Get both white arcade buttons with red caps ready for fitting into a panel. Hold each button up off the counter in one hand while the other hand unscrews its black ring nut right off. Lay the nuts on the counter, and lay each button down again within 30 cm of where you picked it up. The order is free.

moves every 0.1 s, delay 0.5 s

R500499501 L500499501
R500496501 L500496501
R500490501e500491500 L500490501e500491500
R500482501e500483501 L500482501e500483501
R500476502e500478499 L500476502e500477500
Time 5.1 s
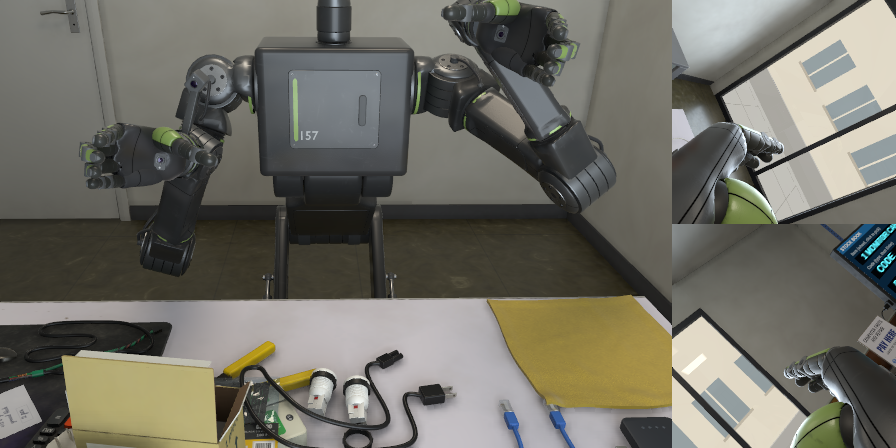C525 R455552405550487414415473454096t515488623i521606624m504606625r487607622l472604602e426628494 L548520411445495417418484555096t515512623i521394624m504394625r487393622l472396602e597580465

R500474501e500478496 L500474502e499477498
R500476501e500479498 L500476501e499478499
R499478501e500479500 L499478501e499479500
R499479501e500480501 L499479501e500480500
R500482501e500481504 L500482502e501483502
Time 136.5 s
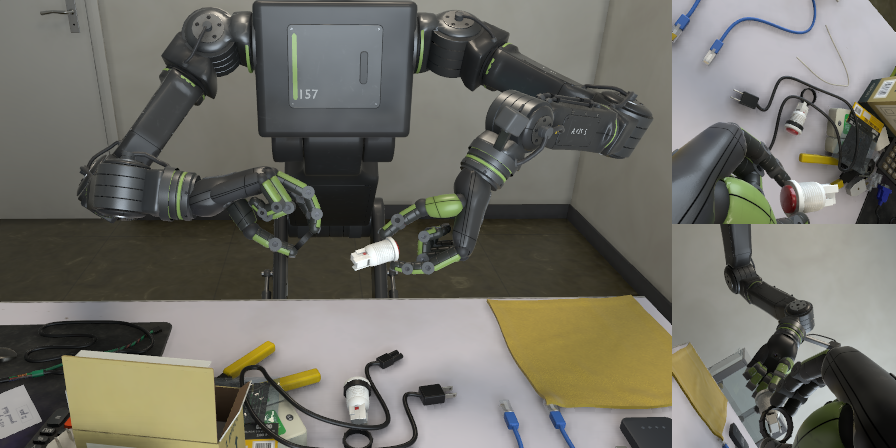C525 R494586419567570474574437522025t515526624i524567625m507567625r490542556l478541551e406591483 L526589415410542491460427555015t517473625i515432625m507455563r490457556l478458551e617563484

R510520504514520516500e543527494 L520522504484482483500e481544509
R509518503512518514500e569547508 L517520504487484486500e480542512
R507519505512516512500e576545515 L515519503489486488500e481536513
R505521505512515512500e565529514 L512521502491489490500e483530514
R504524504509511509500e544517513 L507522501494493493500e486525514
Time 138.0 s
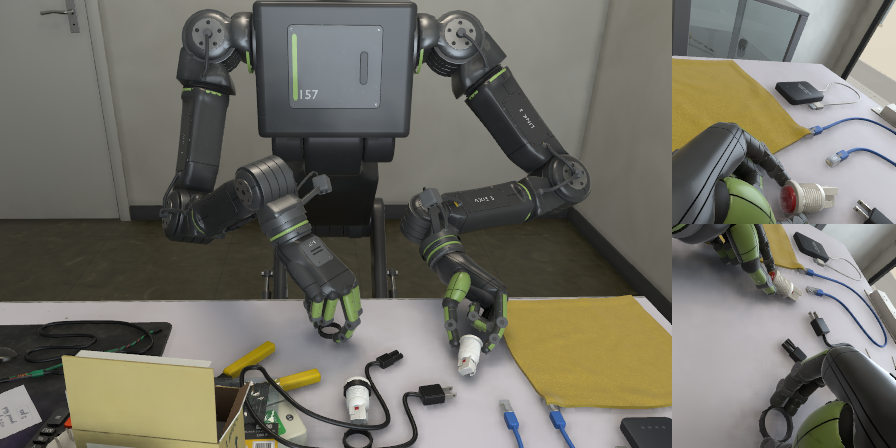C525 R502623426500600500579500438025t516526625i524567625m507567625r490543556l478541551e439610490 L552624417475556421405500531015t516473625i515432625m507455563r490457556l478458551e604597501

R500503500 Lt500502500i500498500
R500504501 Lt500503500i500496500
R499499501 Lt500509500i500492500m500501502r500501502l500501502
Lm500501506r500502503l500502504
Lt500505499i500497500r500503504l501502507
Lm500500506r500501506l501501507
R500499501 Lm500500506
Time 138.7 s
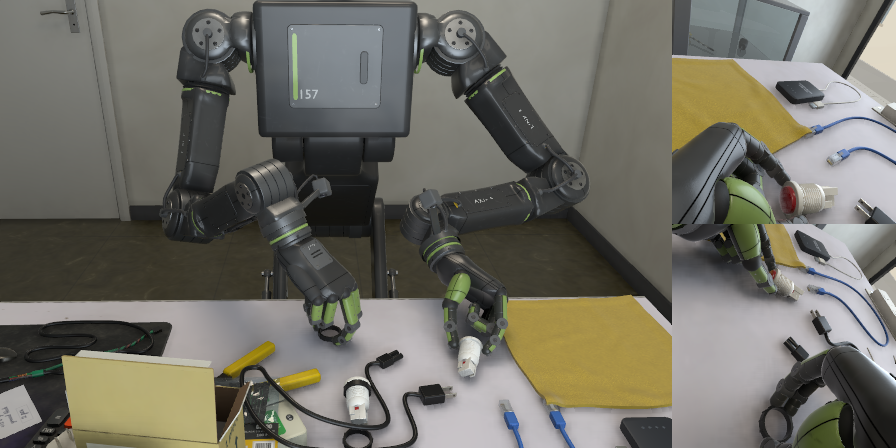C525 R503624426500600500579500438025t516526625i524567625m507567625r490543556l478541551e439610491 L552624418475556421405500531018t515476625i515430625m507455563r490457556l478458551e604597501

Lr500500504l500500506
Lt500499500r500500502l500500505
Lr500500502l500499504
R500500500 Ll500499503
R499502500
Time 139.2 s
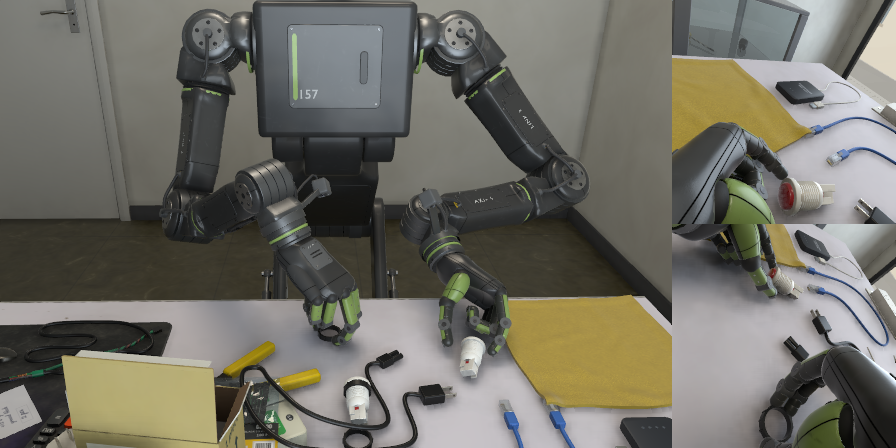C525 R502624426500600500579500438025t516526625i524567625m507567626r490543556l478541551e439610491 L551624417475556421405500531028t515483624i515424625m507456570r490460563l479461558e604597501

R500499501 L500499501500500500500
R499499500
Ll499500501
Ll499500500
R500499501
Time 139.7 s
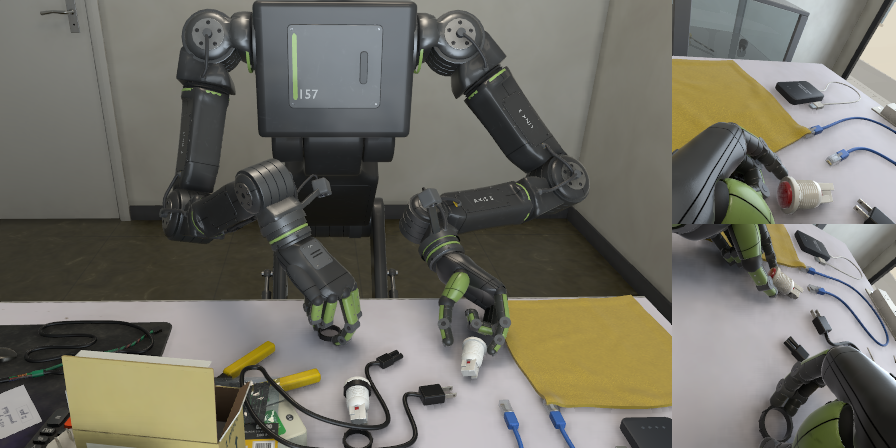C525 R502624426500600500579500438025t516526625i524567625m507567625r490543556l478541551e439610491 L551624417475556421405500531027t515482624i515424625m507456574r490459567l480461563e603597501

Ll500500499
Rt502518495i499492498m499491497 Ll500500496
R499499501t501508498i499496499m500496498 L500497501
Rt500499500i500501500m500501500 L500493503
R499494501t500497500i500503500m501503500 L501488507l501500499
R499486500t500496500i500504500m500504500 L502484510
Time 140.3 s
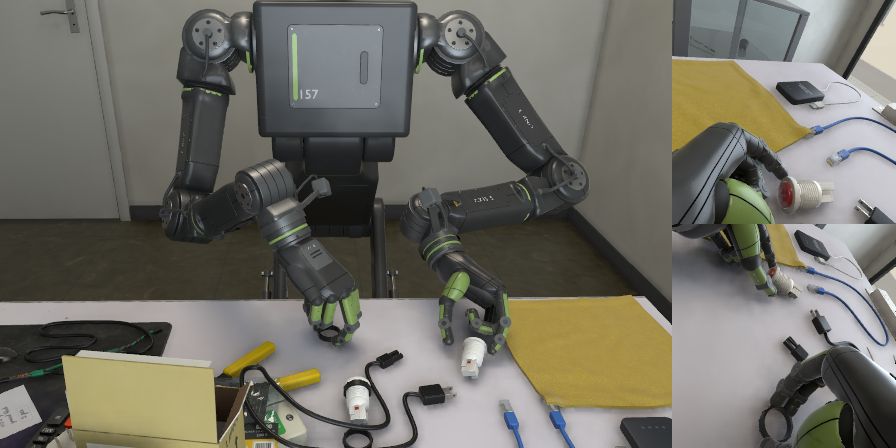C525 R502624426500600500579500438025t516526625i524567625m507567626r490543556l478541551e439610491 L551624418475557421405500531027t515482624i515424625m507456574r490459567l478461564e604597501

R497475500500500498500t499492500i500508500m500508500r500498502l500499502 L498480509500500500500
R494466499500499496500t499495500i500505500m500506500r500498506l500499503 L490478506501499500500e490507498
R485462497498496489500r500499504 L480482500503499501500e477513491
R474462494495493480500r500500503l501499505 L471489495504498501500e469513482
R468463493494491474500r500501504 L466492491504498501500e460515481
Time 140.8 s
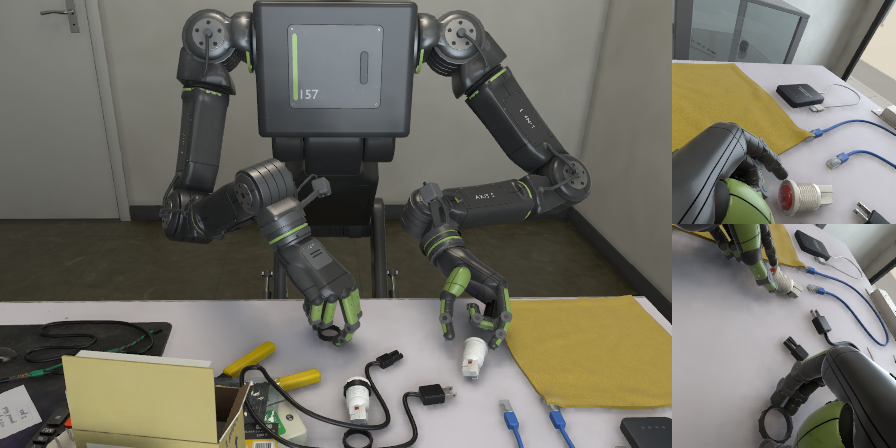C525 R502622426500600500579500438031t516523625i524569625m507569626r490543556l478541551e440609489 L552620419475556421405500531027t515482624i515424625m507456574r490460566l479461560e605596501

R465462492494491471500l501499504 L465494490504498501500e456515485
R464461492494491470500t499501500r500500502l500500502 L467495490505498501500
R465462492493491471500r500500502 L467494490505498501500
R466463491493491471500l500500501 L468494490504498502500
R466463490494491470500r500499501e504496490 L468495490504498502500
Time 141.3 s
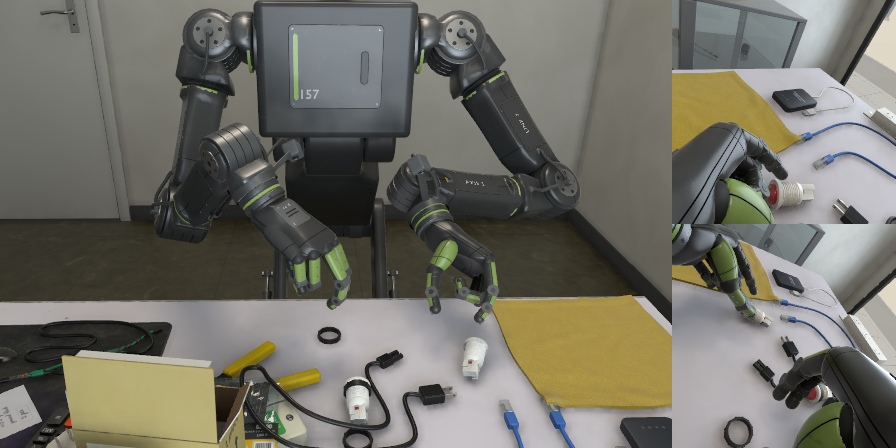C525 R495604424522597496581479445042t516518625i524575625m507576626r490541561l478540556e433608489 L543612420475560424404497529027t515482624i515424625m507456574r490460566l479461559e592602495

R468464490494491471500r500499501e508493485 L469495490504498501500
R470465491494491472500e507490482 L471495491504498501500
R473468492494492474500e500489483 L476495493503499501500
R477473493495493478500e496489486 L480495495503499501500
R483479495497495484500e498491488 L486497497502499501500
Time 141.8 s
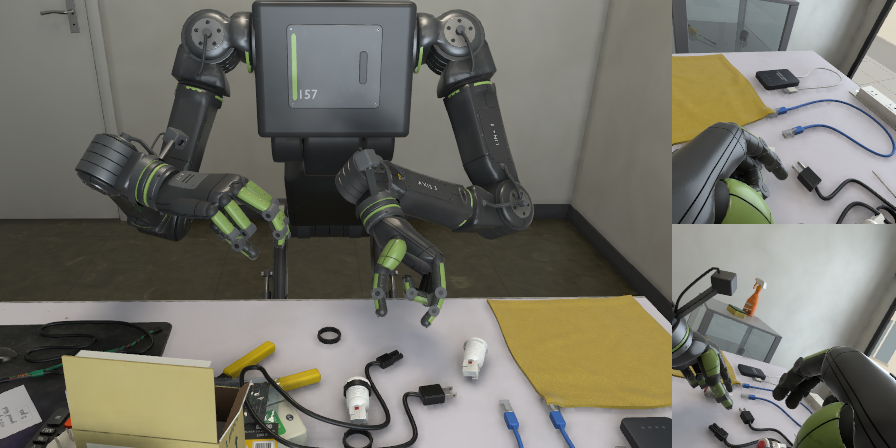C525 R478582419571570494564432464042t515518625i524575625m507576626r490541565l478539559e429607488 L524610414477566428403492524027t515482624i515424625m507456574r490460566l479461559e570604486

R490485497498497489500 L491497498
R496492499498498494500 L496498499
hold
L501499501501500500500
hold
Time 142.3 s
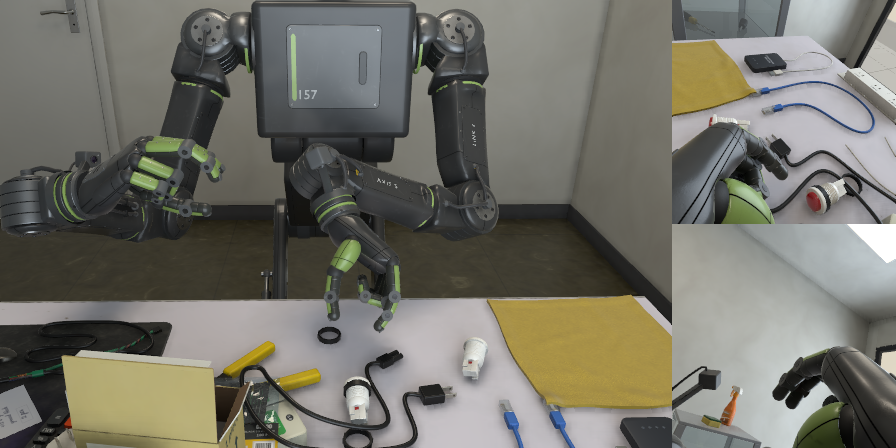C525 R463563414596529502529407479041t515518625i524575625m507576626r490540566l478539560e430601480 L510608409478570433403489520027t515482624i515424625m507456574r490460566l479461559e556601480

hold
hold
hold
R503499501 L502498501
hold
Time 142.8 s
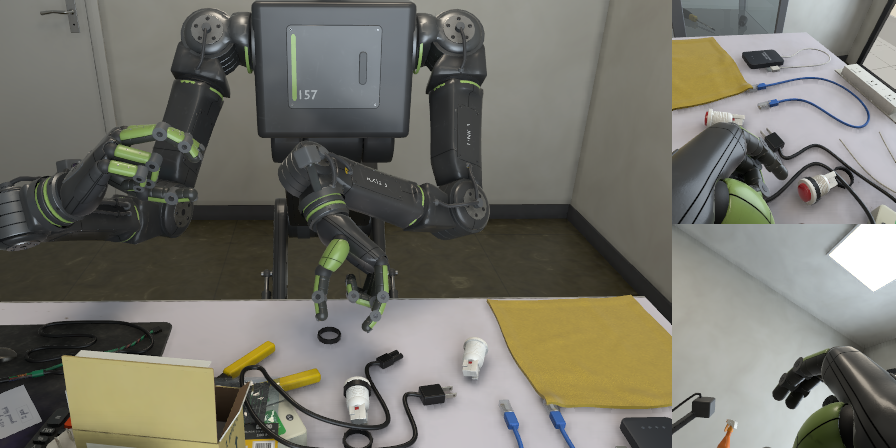C525 R461561413598522503522404482041t515518625i524575625m507576626r490540566l478539560e430600479 L508608408478571433403488520027t515482624i515424625m507456574r490460566l479461559e555600479

L501499501
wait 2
L501503498499498500500
L502508494499495498500e496497497
L503514490500492497500e494492492
L504517486500490496500e491489489
L504519485499489496500e488488489
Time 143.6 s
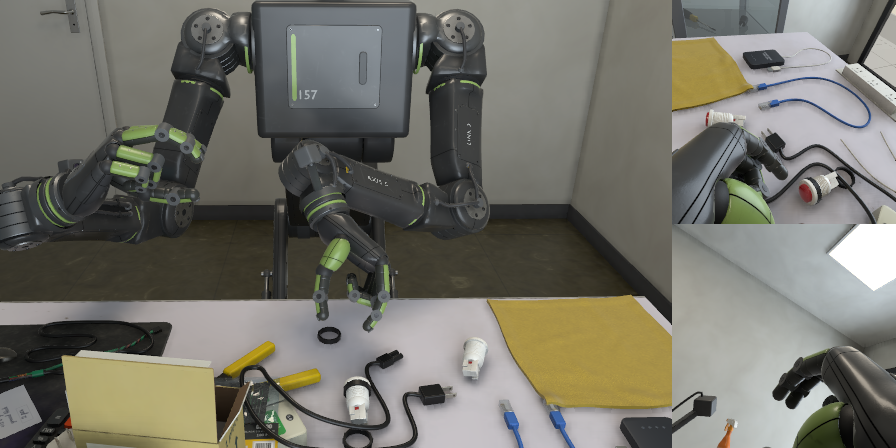C525 R462561413597522503522404482041t515518625i524575625m507576626r490540566l478539560e430601479 L508608408478571433403488520027t515482624i515424625m507456574r490460566l479461559e555600479

L504519485499489496500e486487489
L504516487499492497500e488487489
L502512490500494498500e491488490
L502509492500497499500e494491492
L501506494e497494495
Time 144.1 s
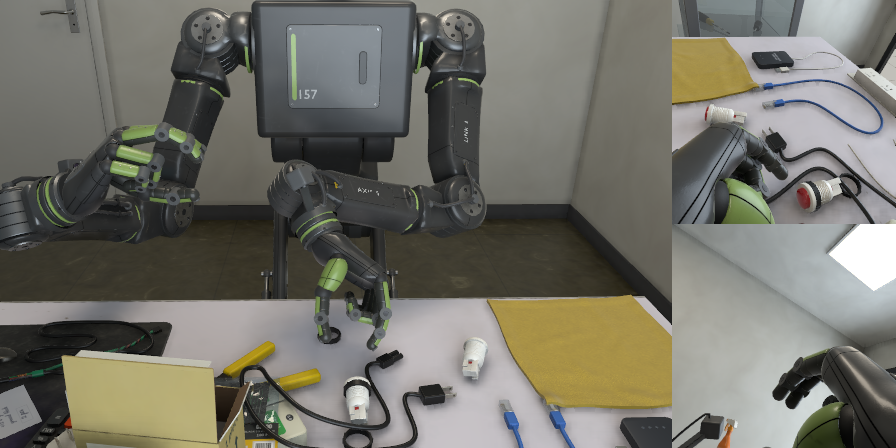C525 R462561413597522503522404482041t515518625i524575625m507576626r490540566l479539560e430600479 L510615403491571431400494507027t515482624i515424625m507456574r490460566l479461559e550596475

hold
L501499500
hold
hold
L502500501t500496500i500505500
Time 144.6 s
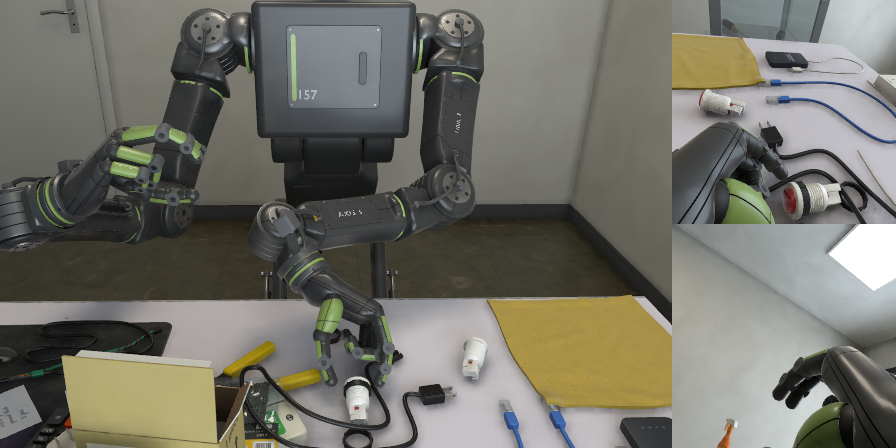C525 R462561413597522503522404482041t515518625i524575625m507576626r490540566l478539560e430601479 L512624396503571429400499495027t515482624i515424625m507456574r490460566l479461559e546591471

L503500501500501500500e504497497
Lt500496500i500505500
L501499500t500497500i500505500
Lt500497500i500505500
Lt500497500i500505500
Lt500501500i500501500
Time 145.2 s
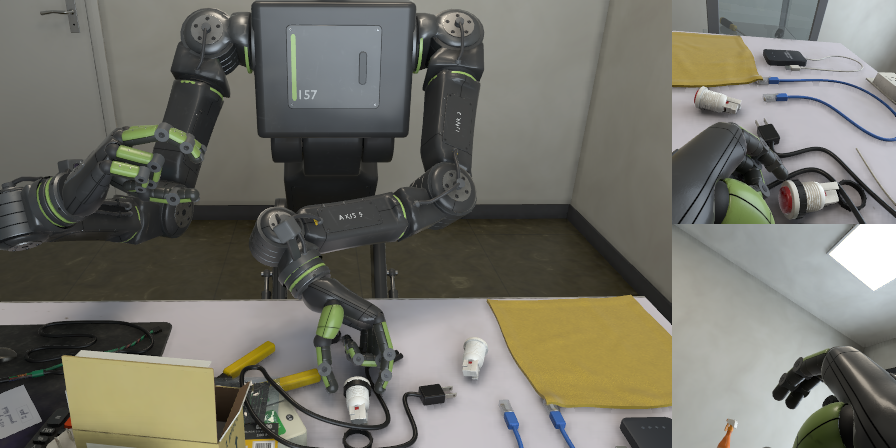C525 R462561413597522503522404482041t515518625i524575625m507576626r490540566l478539560e430600479 L512624396502571430400498496024t515480624i515426625m507456574r490460566l479461559e547590470

Lt500492499i501509498m500500499r500500499l500500499
Lt501482495i503518494m500500497r500500497l500500497
Lt502475492i504524491
Lm500500497r500500497l501500497
Lt502479494i503520493m500500497r500500497
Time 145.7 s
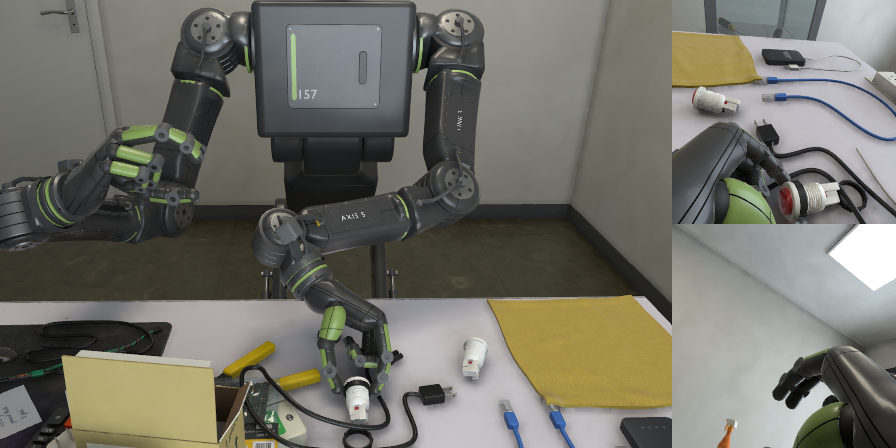C525 R462561413597522503522404482041t515518625i524575625m507576626r490540566l478539560e430600479 L512624396502571429400499496018t515477624i515432626m507456574r490460566l479461559e548590470

L501498502t501488498i501513497m500500497r500500497l501499498
L501493503t501490498i500510497m500500497r500500497l500499498
L501488505m500500497l500500498e505495495
L501486505m500500497r500499497l500500498e506492493
L502487505e505493494
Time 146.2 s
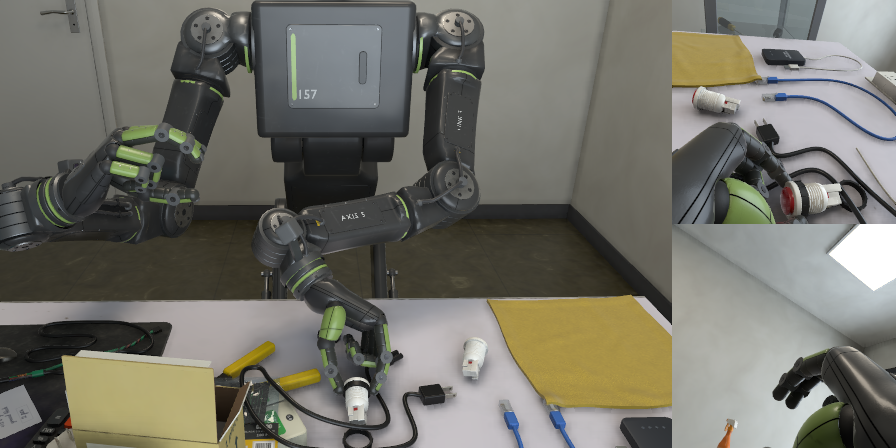C525 R462561413597522503522404482041t515518625i524575625m507576626r490540566l478539560e430600479 L512624396502571430400498496015t515475624i516434625m507456570r490460563l479461556e548590470

L501492503m500499497r500499498l500499498
hold
Lr500499499l500499499
hold
Rt500501500i500499500m500499500 L501497501
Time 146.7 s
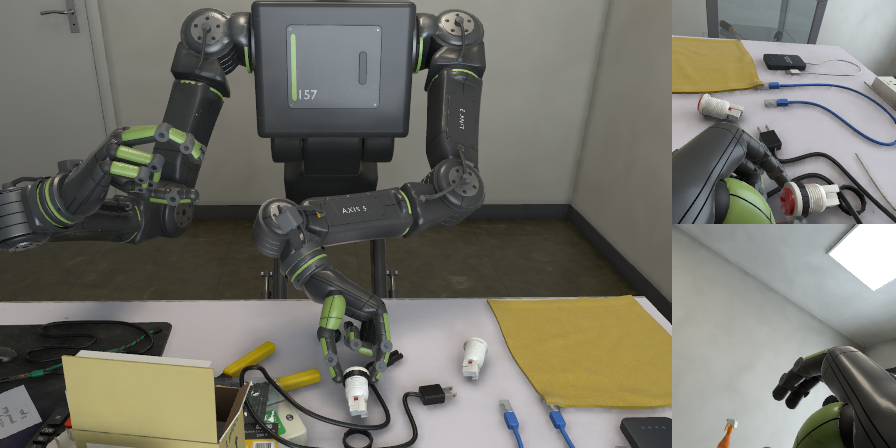C525 R462561413597522503522404482041t515518625i524575625m507576626r490540566l478539560e430600479 L512620397501571429400498496016t515476624i515434625m507456565r490459558l479460553e550588468

L501492504i502510498r499499499l500499500e503495496
L500485506500501500500e503497497
L499477508500502500500e492517514
L500472511500502501500e482531528
R502498502 L503472512499507503500t501488498i501512497e497523521
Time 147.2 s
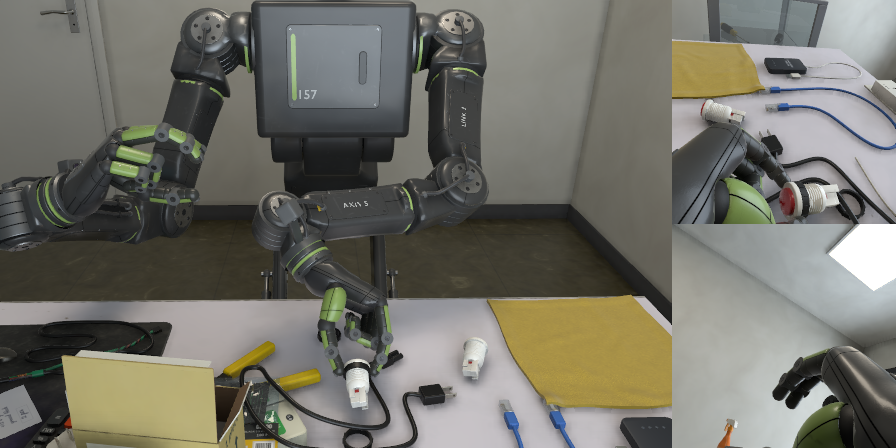C525 R462561413597522503522404482041t515519625i524575625m507576626r490540566l478539560e430600479 L512619398502571430400498496016t515476624i515434625m507455563r490458557l478459551e550587468

R504499502 L504475510497516505500t502485497i502515496e525510507
R508500501501500500500 L504477508496522507500t502483496i502517495e538505503
R510500501e499502503 L503479508496524508500t501485496i502514496e539505505
R511500502e495503505 L501479508496524508500t501490497i502510497e537504507
R512500503e497503505 L501479508497524508500e536502508
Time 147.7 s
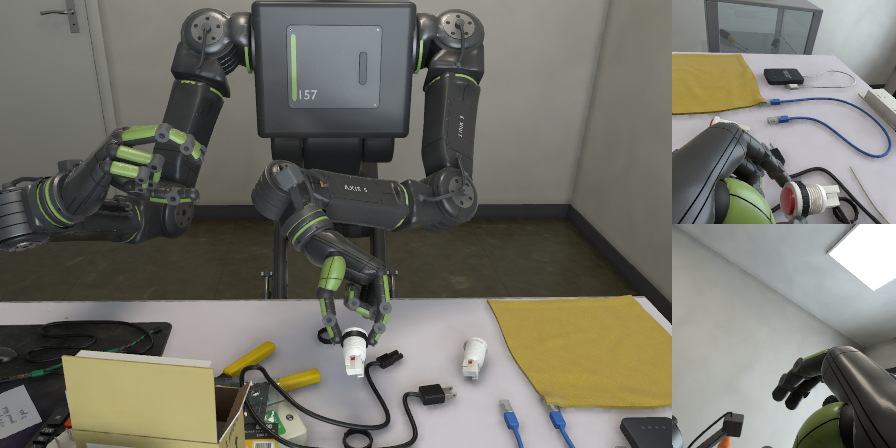C525 R461561413598522503522404482040t515519625i524574625m507575625r490540566l479539560e430601479 L511607402495571430400496503016t515476624i515433625m507455563r490457556l478458551e548595475

R516501503501501500500e504504504 L501479507497524508500e537500508
R519501502e505505504 L501479506496525508500t501488497i501512497e537498509
R520502502501500500500e500504505 L501479506497525508500t501489498i501510498e536496509
R520502502e500503504 L501479506497524509500t501486497i501513497e535493509
R519502502e501503504 L501479506497524509500t501484496i502516495
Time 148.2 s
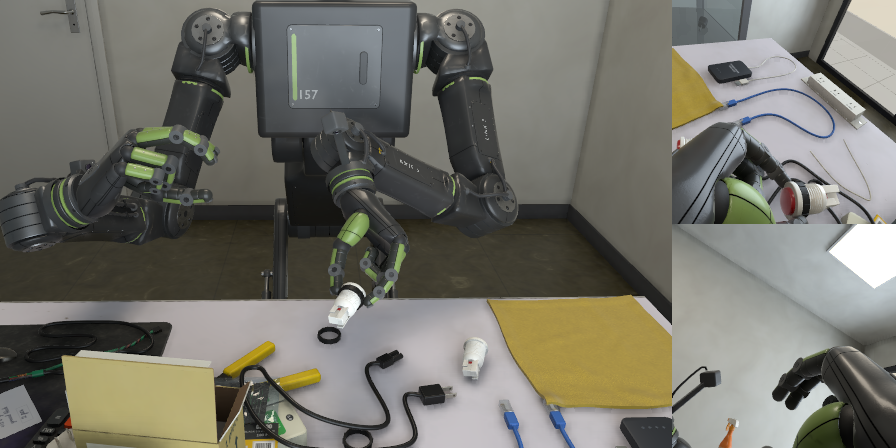C525 R467561414598522504522404481040t515519625i524574625m507575625r490540566l478539560e430602481 L511595406455563436413484546016t516476624i516434625m507455563r490457556l478458551e569597478

R518503502e499502504 L500480506497525508500t501482495i503519494
R516503502e499502503 L500479506496525508500t502480494i504521493
R514502502e503502502 L500479505497524508500t502477493i504523492
R512501501 L499481504497523508500t502476493i504524492
R510501501 L499482503497521508500i503524491
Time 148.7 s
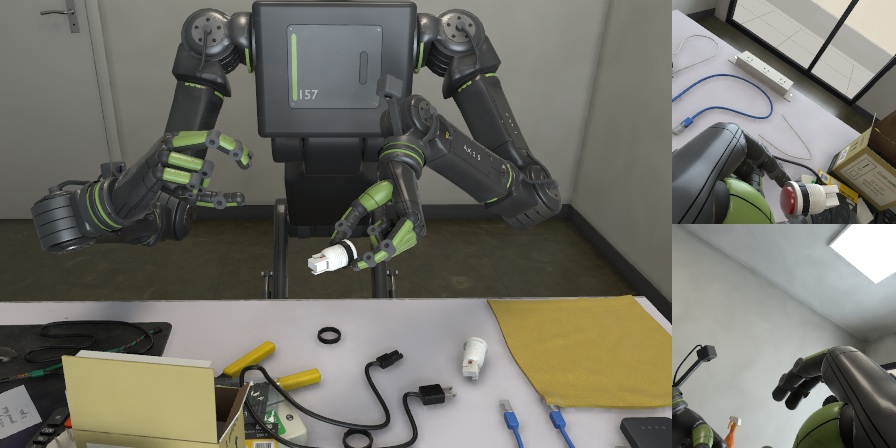C525 R477563414598522504522405479040t515519625i524574625m507575625r490540566l478539560e431604483 L509583410422549462446476581016t516475624i515433625m507455563r490457556l478458551e588594482

R508501501e497500501 L500486503498516506500
R505500501e493499501 L500489502499510504500
R502499501e495499500 L499494501499506502500
hold
hold
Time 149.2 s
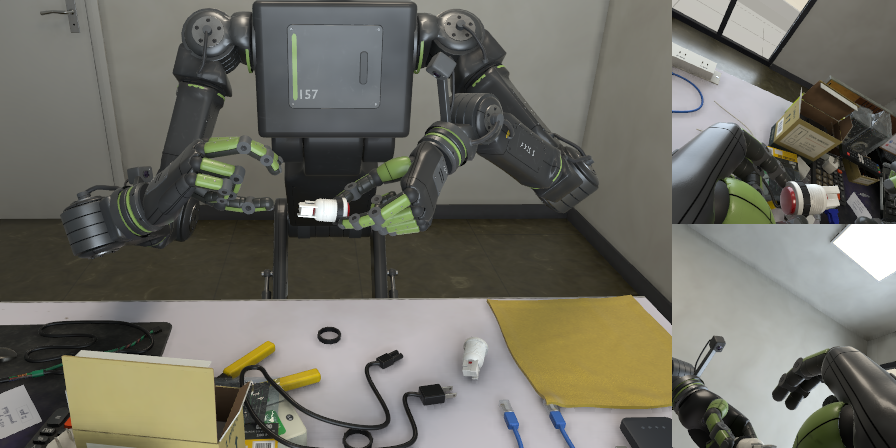C525 R485565415598522504522405479040t515519625i524574625m507575625r490540566l478539560e432605484 L508572414406535498489477597015t516475624i515434625m507455563r490457556l478458551e601586483

hold
hold
hold
R499500501 L499499502
hold
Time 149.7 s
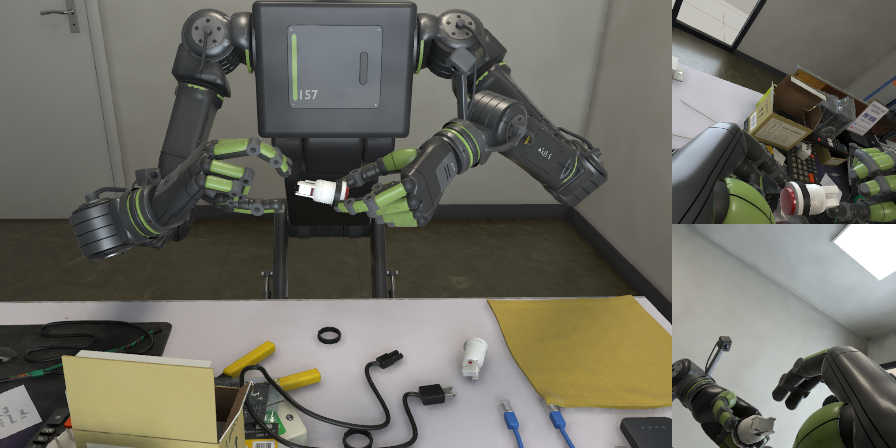C525 R486565415598522504522405479040t515519625i524574625m507575625r490540566l478539560e430605484 L508569414405531507500479598015t516475624i515434625m507455563r490457556l478458551e602584483

R499499501
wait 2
R500498502501500501500 L500500501499500501500
R501498502502501501500 L500500501498499502500
R502498501505501500500 L500499501495499503500
R504499501508502499500 L500498502492498502500
R511501501509502500500 L500499502491498501500
R518502502510502501500 L500499502490498501500
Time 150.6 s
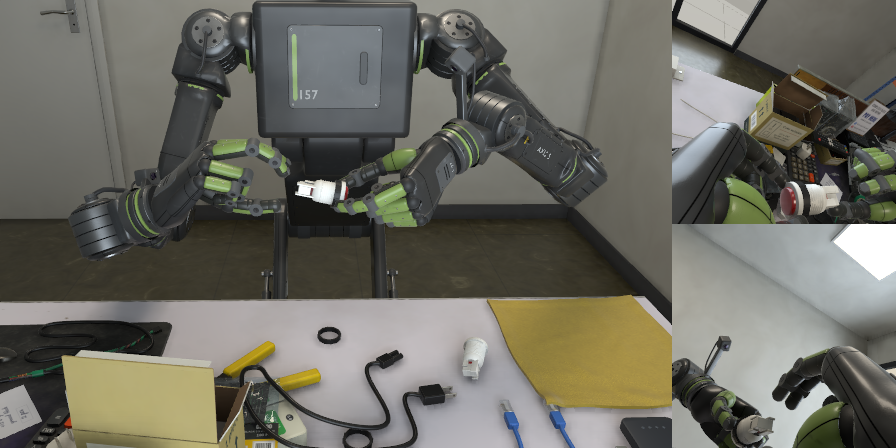C525 R486565415597522504522405479040t515519625i524574625m507575625r490540566l478539560e430605485 L508569415405531507500479598015t516475624i515434625m507455563r490457556l478458551e602585483

R522504502511503500500 L500499502489497500500
R523504502511503500500 L500499502489497500500
R521503502509502500500e508505506 L500499502490498500500
R517503502507502500500 L500499502492498500500
R512502501505502500500 L500499501494499500500
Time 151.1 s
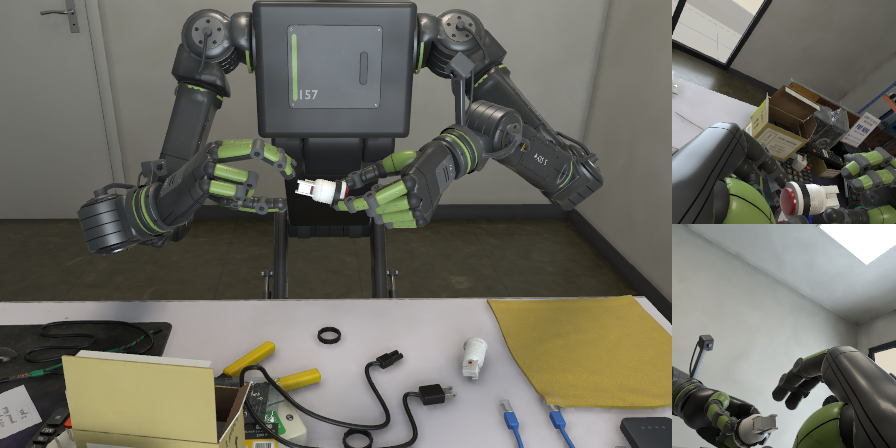C525 R489565415597522504522409466040t515519625i524574625m507575625r490540566l479539560e430606487 L508569415404529501498491600015t516475624i515434625m507455563r490457556l478458551e602589487

R507500501504501500500 L499499501496499500500
R503500501
hold
hold
hold
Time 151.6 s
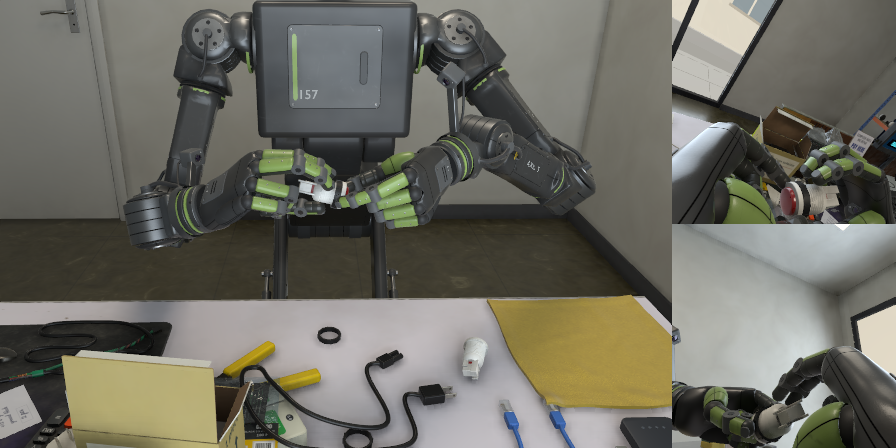C525 R501568415597522504521416450040t515519625i524574625m507575625r490540566l479539560e433609491 L508569415405529492494509599015t516475624i515434625m507455563r490457556l478458551e601592491

R501497500499500500500t500506500i500495500m500495500 L500499501501500500500
R502496500497499500500e497497496 L500498501503500500500
R502497500493498500500t500506500i500495500m500494500e496495493 L500498501507502500500
R500499500487497500500t500504499i500499500m500498499 L500499500513503500500
R499499501475495499500t501513497i499495499m499495498r500500498l500500498e503491484 L500501498525506500500
R500499501466492499500t501521494i498491498m499492497r500500497l501500497e500484476 L500501497534508500500
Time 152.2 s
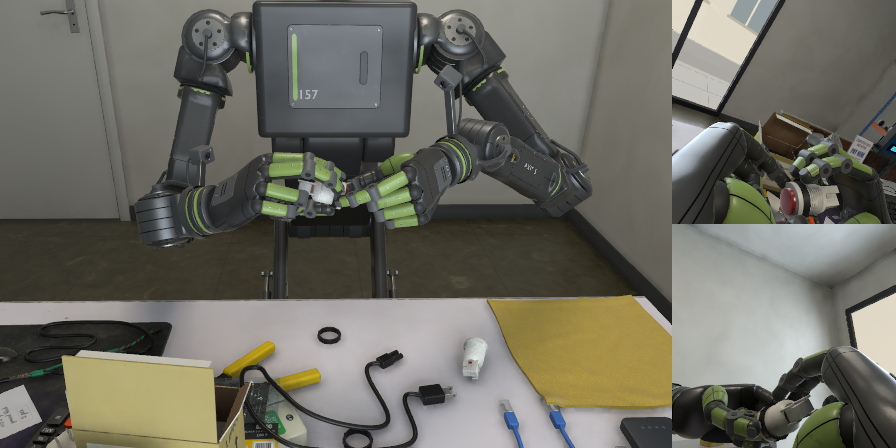C525 R502568415597522504521417448039t515519625i524574625m507575626r490540566l479539560e433609490 L508569415405528490493511599015t516475624i515434625m507455563r490457556l478458551e601593491

R499499500465492499500t500520494m500491497r500500497 L500500498534508500500
R499498501469493499500t498519494i499490497m500491497r500500497l501501497e500481475 L499500499530507500500
R499497502482496499500t498517495i500491498r500500497 L499499501518504500500
Rt497513496i500493498m500493498r500500497l500500498
R500498502499499500500t497510497i500495499m500495499r500500497l500500498
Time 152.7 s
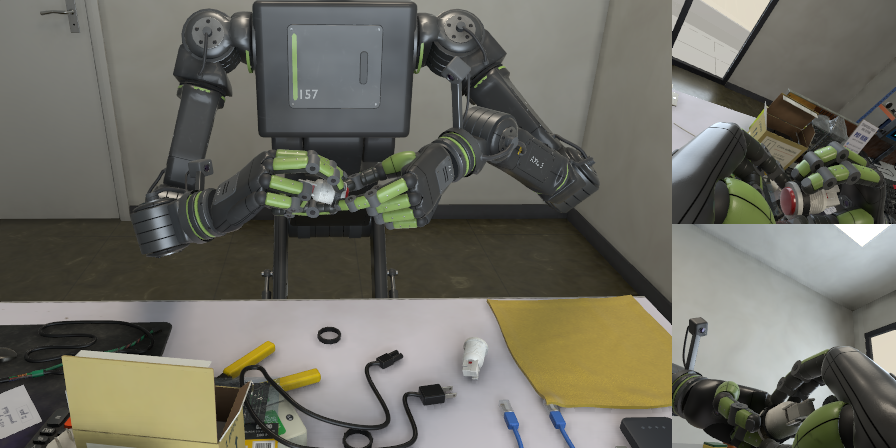C525 R503568415597522503522406475027t517526624i524569625m506568625r490540565l478539559e433604483 L508569414404528505500481598015t515475624i515434625m507455563r490457556l478458551e601585483

Ri499496499l500500498
Rt499513497r500501497l500501498
Rt499514497i499495499m500494498l500501498
Rt499512497 L500499501500501500500
R499499501t499506499i500498500m500497499
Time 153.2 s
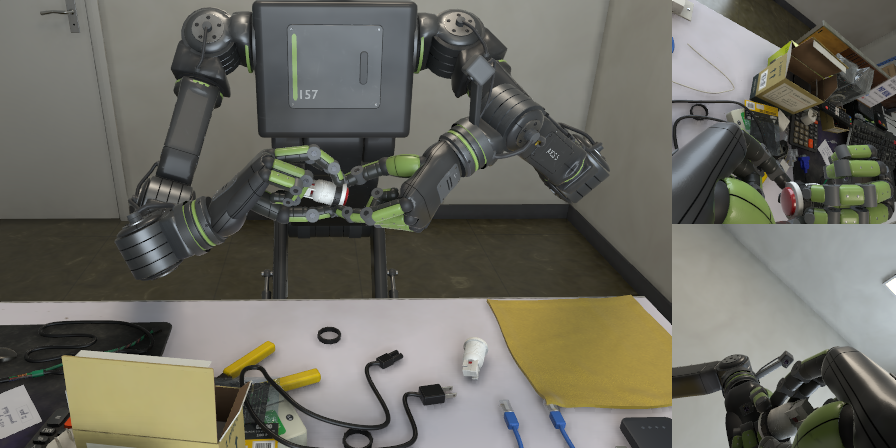C525 R502567415598522503521403511026t516526624i524567625m506568625r490540560l479540555e433599477 L507569414405522522508448585015t515475624i515435625m507455563r490457556l478458551e599581478

R498499501501501500500t500499500i500499500m499500500r500499501l500499501 L500499502499500500500
R498499501505502500500t500498500i500502500m500502500 L500499502495499500500
R499499501510502500500t500496500i500504500m500504500r500500501 L500499502490497500500
R500499502519504501500t499494500i500507500m500506500r500500502l501500502 L500498502481495500500
R500499501530507501500i500505500m500505500r500500503l500500503 L500498503469493499500
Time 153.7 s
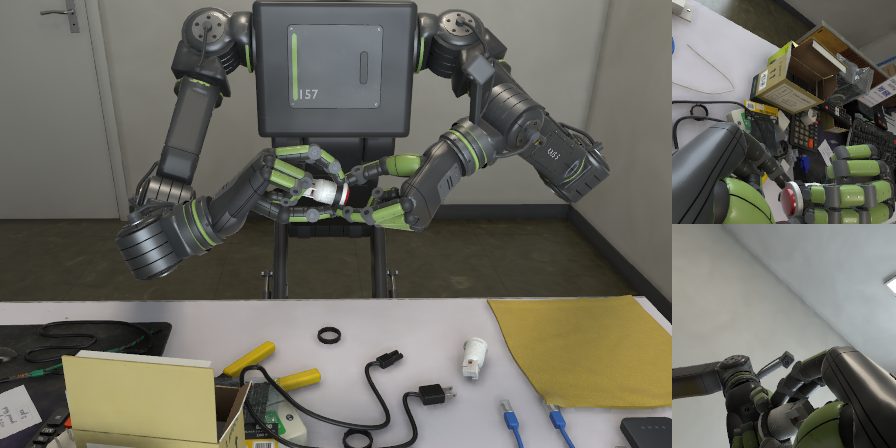C525 R502567415597522504522403512027t515526624i524568625m506568625r490541557l478541552e433599477 L508569414405522523508448585015t515475624i515435625m507455563r490457556l478458551e599580477

R500498501535508501500t500497500r500499503 L500497505464492499500
R500498501533508501500r499501504 L499497505466492500500t501475492i504523492
R500499501524506500500r500501504l500500502 L499498504475495500500
R500499501511503499500 L499499502489498500500
Rr500500502 L500499500
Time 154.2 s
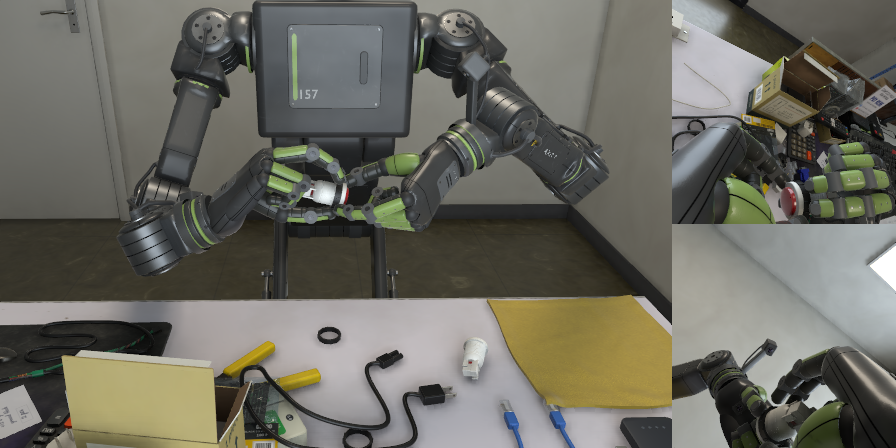C525 R502567415597523504523403488039t515520624i524574625m506574625r490540559l479540554e428603483 L508570414404527512503469595015t516475624i515435625m507455563r490457556l478458551e602585483

Rr500500502l501500502
R500499501 L500499501500500501500
hold
Rl500499501
Rt500505500i500495500m500495500 L500499501501500500500
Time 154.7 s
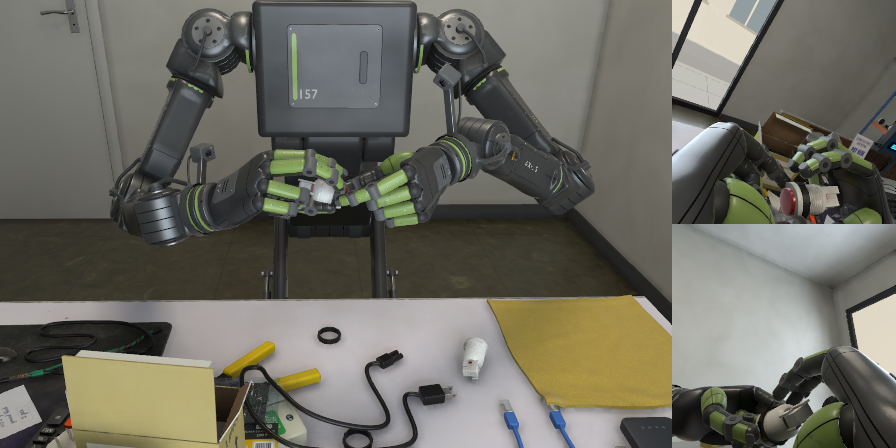C525 R502567415598522504520418447042t515518624i524575625m506576625r490541564l478540557e419603488 L508569415405529490493512599015t514475624i515434625m507455563r490457556l478458551e601592491

R500499501499500501500
R500499501495499500500t500505500i500495500m500495500 L500499501505500500500
R499499501490498500500t500504500i500496500m500495500 L500499500510502500500
R499500501481496500500t500502500i500499500m500499500 L500499499519504500500
R499499501469493499500t500509498i499497499m500497498r500500498l500500499 L500501497531507500500
